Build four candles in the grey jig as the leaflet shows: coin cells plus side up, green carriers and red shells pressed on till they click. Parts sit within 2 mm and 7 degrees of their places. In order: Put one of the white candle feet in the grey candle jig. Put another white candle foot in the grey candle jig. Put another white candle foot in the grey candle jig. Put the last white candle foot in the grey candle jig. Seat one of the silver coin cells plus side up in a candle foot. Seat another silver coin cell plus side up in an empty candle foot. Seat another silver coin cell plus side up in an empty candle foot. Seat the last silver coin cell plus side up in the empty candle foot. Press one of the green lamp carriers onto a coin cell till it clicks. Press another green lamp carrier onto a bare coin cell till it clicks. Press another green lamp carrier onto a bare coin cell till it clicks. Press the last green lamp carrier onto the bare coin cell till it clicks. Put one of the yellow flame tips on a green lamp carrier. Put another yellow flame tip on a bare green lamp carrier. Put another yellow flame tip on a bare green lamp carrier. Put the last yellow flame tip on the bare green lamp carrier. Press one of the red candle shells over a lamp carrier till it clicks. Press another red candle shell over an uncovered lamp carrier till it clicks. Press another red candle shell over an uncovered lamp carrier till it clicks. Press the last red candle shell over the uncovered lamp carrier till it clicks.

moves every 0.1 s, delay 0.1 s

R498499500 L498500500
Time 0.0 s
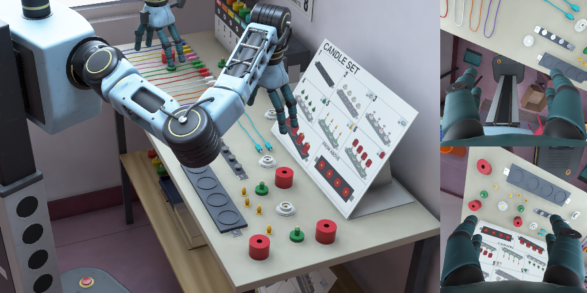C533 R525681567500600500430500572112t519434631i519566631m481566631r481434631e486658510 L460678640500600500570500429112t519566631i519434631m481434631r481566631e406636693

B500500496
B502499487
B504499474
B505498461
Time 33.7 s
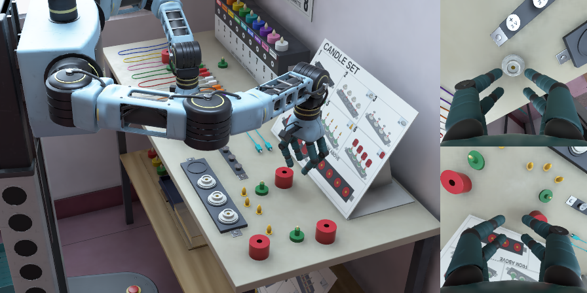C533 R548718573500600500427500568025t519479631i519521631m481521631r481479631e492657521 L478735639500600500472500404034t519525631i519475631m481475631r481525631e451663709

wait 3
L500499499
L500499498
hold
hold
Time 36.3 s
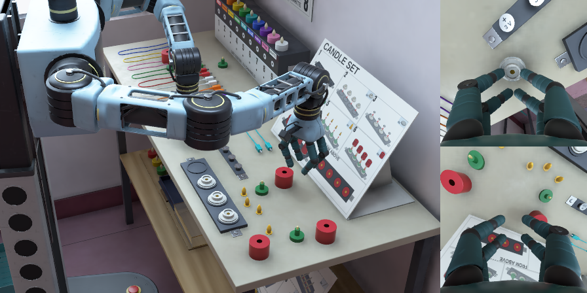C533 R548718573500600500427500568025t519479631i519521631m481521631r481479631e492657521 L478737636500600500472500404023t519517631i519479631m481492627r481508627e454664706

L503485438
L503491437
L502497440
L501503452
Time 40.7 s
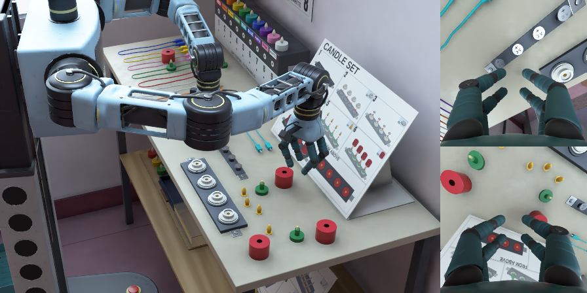C533 R548718573500600500427500568025t519479631i519521631m481521631r481479631e492657521 L493733631500600499472499404025t519521631i519480631m481480631r481520631e461664700

L503509509
hold
hold
hold
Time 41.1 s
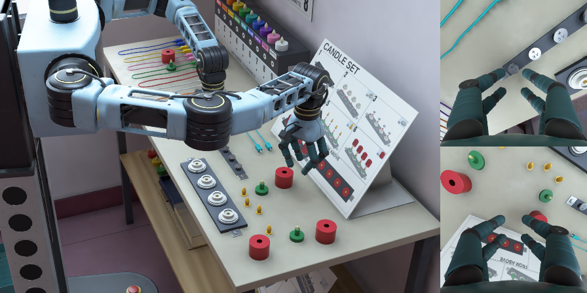C533 R548718573500600500427500568025t519479631i519521631m481521631r481479631e492657521 L495736635500600500472500404026t519521631i519479631m481479631r481521631e460665701

hold
L499505500
L499510499
L499512499
L498510499t500495500i500506500m500505500r500495500
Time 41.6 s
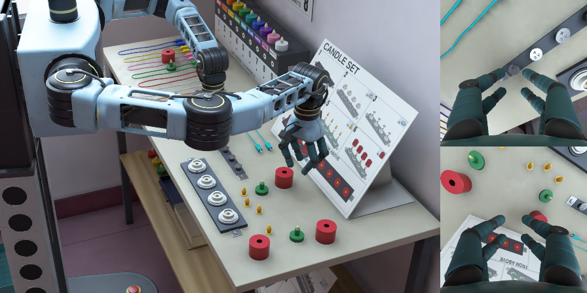C533 R548718573500600500427500568025t519479631i519521631m481521631r481479631e492657521 L495738635500600500472500404026t519521631i519479631m481479631r481521631e460666700

L499506500e502499498
L499503500t500495500i500506500m500505500r500495500
Lt500498499i500503499m500502499r500498499
Lt500496498i500507497m500506498r500494498
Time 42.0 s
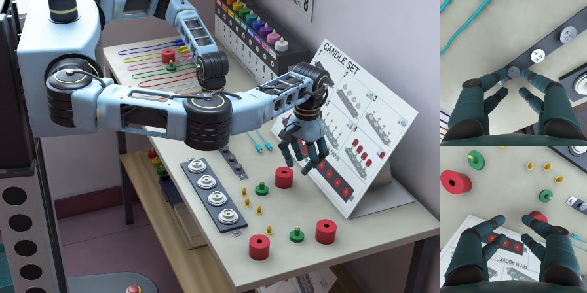C533 R548718573500600500427500568025t519479631i519521631m481521631r481479631e492657521 L495740634500600500472500404018t519517631i519483632m481484631r481517631e460666700

Lm500505498r500495498
L499499499t500495499m500505499r500495499
L497491496
L494482490r500499500
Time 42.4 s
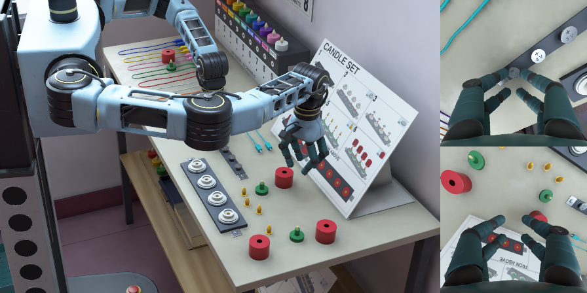C533 R548718573500600500427500568025t519479631i519521631m481521631r481479631e492657521 L495740634500600500472500404016t519516631i519484631m481489629r481511629e460665700

L488476477
L482475464
L477479452
L474485446
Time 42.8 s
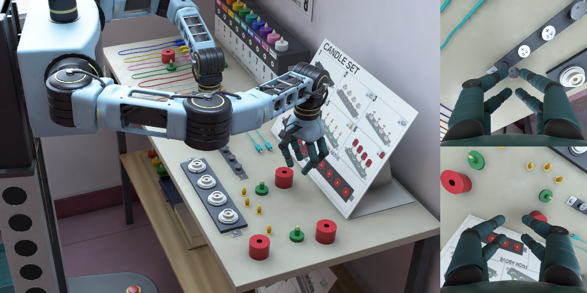C533 R548718573500600500427500568025t519479631i519521631m481521631r481479631e492657521 L491733627500600500472500404016t519516631i519484631m481490629r481510629e464664695

L473493445
L473499447
L478506457
L483511468
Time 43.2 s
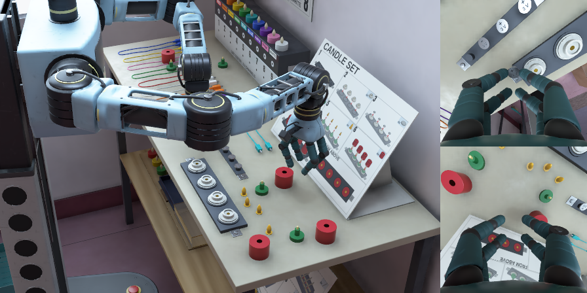C533 R548718573500600500427500568025t519479631i519521631m481521631r481479631e492657521 L483731610500600501472501404016t519516631i519484631m481490629r481510629e471666683

L490510481
hold
hold
hold
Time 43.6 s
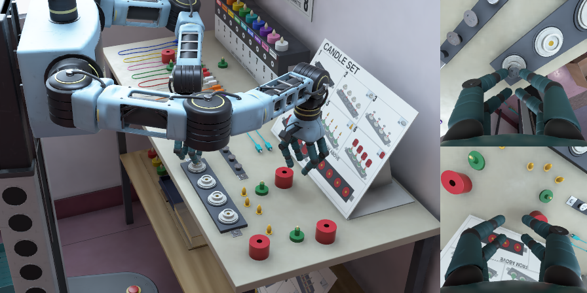C533 R548718573500600500427500568025t519479631i519521631m481521631r481479631e492657521 L480734604500600500472500404016t519516631i519484631m481490629r481510629e473667679

hold
L499503501
L498506502
L498507502
L499506501t500497499i500505499
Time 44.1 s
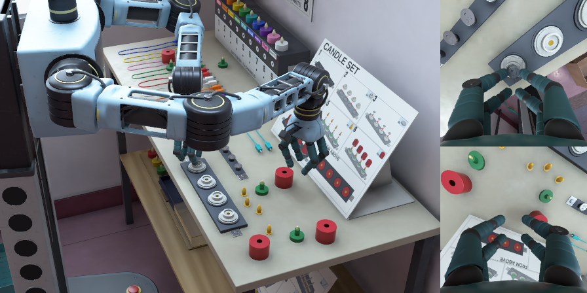C533 R548718573500600500427500568025t519479631i519521631m481521631r481479631e492657521 L480735604500600500472500404016t519516631i519484631m481490629r481510629e473668679

Lt500499500i500502500
Lt500501500i500499500m500499500r500501500
Lt500503500i500497500m500496500r500504500
Lt500505500i500495500m500495500r500505500
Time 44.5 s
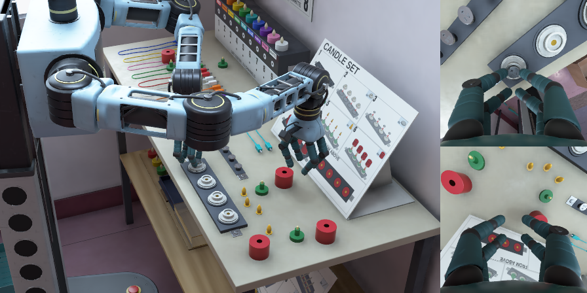C533 R548718573500600500427500568025t519479631i519521631m481521631r481479631e492657521 L480736604500600500472500404018t519517631i519483631m481490629r481511629e472669679

Li500496500
Lt500502500
Lm500496501r500504501
Lm500495501r500504501
Lm500495501r500504501
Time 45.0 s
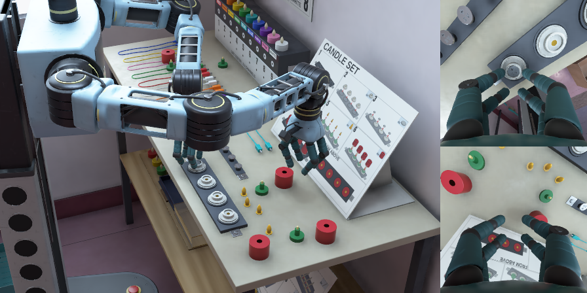C533 R548718573500600500427500568025t519479631i519521631m481521631r481479631e492657521 L480736604500600500472500404026t519521631i519479631m481484630r481516630e472669679

Lm500496501r500503501
Lr500503501
hold
hold
L503491505500499500500
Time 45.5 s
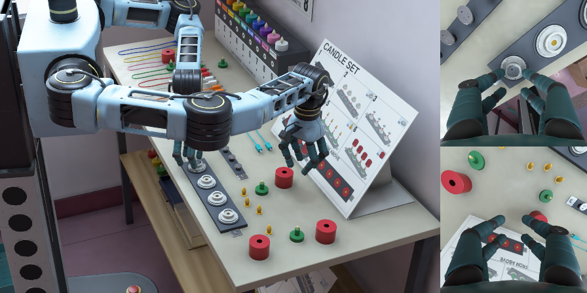C533 R548718573500600500427500568025t519479631i519521631m481521631r481479631e492657521 L480736604500600500472500404026t519521631i519479631m481480631r481521631e472669679

L509483512500497500500
L521481524500496500500
L531486535500495500500
L538495543500495500500
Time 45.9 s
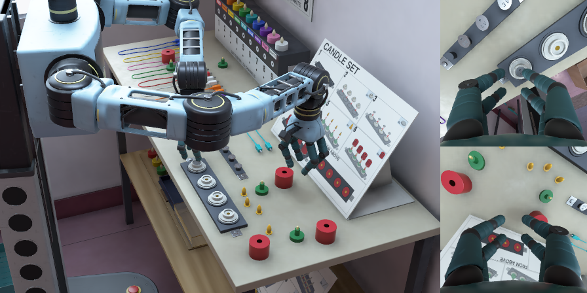C533 R548718573500600500427500568025t519479631i519521631m481521631r481479631e492657521 L485732609500600500475500403026t519521631i519479631m481480631r481521631e471666684

L540503545501495500500
L533511538501495500500
L525515528501496499500
L514513517500497499500
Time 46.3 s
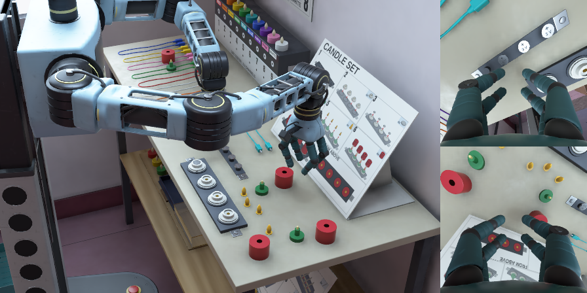C533 R548718573500600500427500568025t519479631i519521631m481521631r481479631e492657521 L497734622499600500481500402026t519521631i519479631m481480631r481521631e467665691

hold
hold
hold
hold
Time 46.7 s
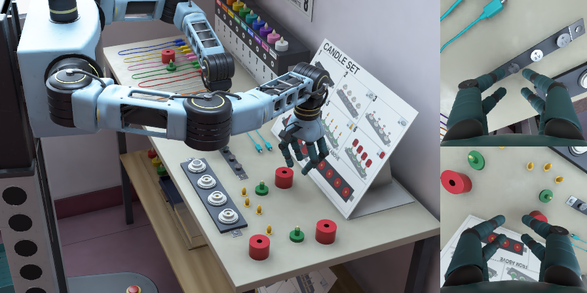C533 R548718573500600500427500568025t519479631i519521631m481521631r481479631e492657521 L499736624500600500482500402026t519521631i519479631m481480631r481521631e466666692

hold
hold
hold
L499499499
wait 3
L499505500
L499510500
L499512500
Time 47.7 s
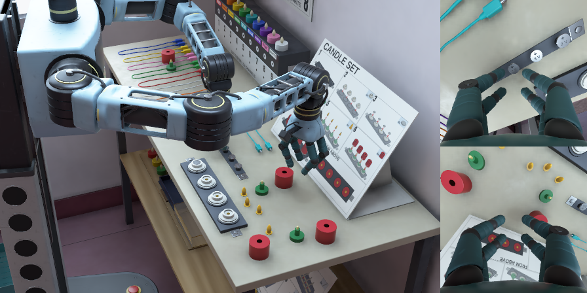C533 R548718573500600500427500568025t519479631i519521631m481521631r481479631e492657521 L499737624500600500482500402026t519521631i519479631m481480631r481521631e466666691

L499510500t500495500i500505500m500504500r500495500
L499507500
L499504500t500495500i500505500m500504500r500495500
Lt500499500i500502500m500502500r500498500
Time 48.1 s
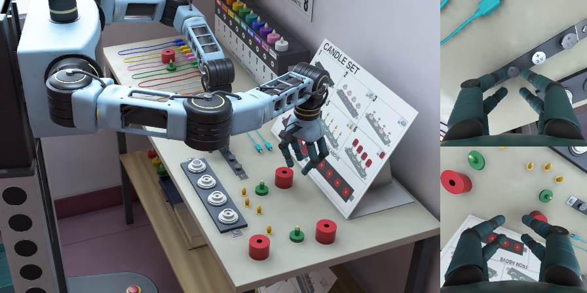C533 R548718573500600500427500568025t519479631i519521631m481521631r481479631e492657521 L499740624500600500482500402018t519517631i519483631m481483631r481517631e466668691

Lt500497498i500505498m500504498r500495498
Lt500496498i500507497m500505498r500495498
L499499499t500495498m500505498r500494498
L497490495t500496499
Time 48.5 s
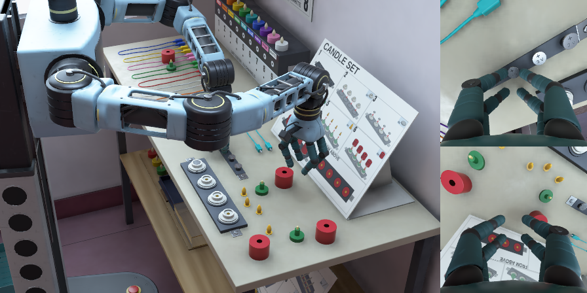C533 R548718573500600500427500568025t519479631i519521631m481521631r481479631e492657521 L499740624500600500482500402016t519516630i519484630m481487629r481512629e466668691

L495480487m500502500
L490474472r500499500
L485473456
L481478442
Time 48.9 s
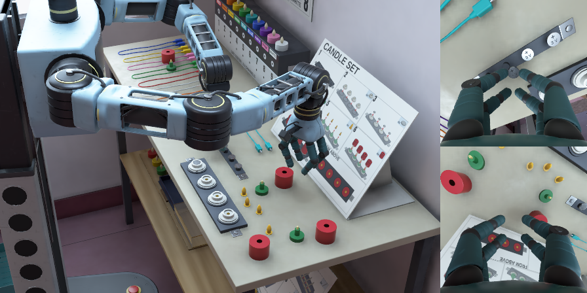C533 R548718573500600500427500568025t519479631i519521631m481521631r481479631e492657521 L497735619500600500482500402016t519516630i519484630m481489629r481510629e468666689

L478484434
L478492433
L478500437
L481508449
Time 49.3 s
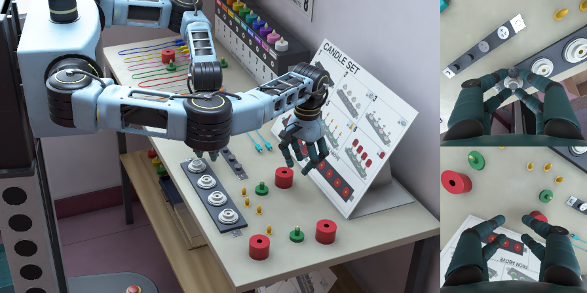C533 R548718573500600500427500568025t519479631i519521631m481521631r481479631e492657521 L490730596500600501482501402016t519516630i519484630m481489629r481510629e475666670

L486514463
L491512478499500500500
hold
hold
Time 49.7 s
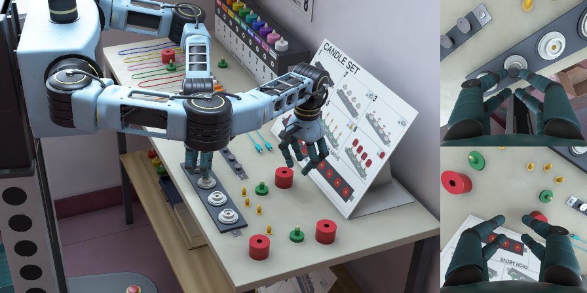C533 R548718572500600500427500568025t519479631i519521631m481521631r481479631e492657521 L487734587500600501482501402016t519516630i519484630m481489629r481510629e476669662

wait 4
L499500501
hold
hold
L499503501
L498505501
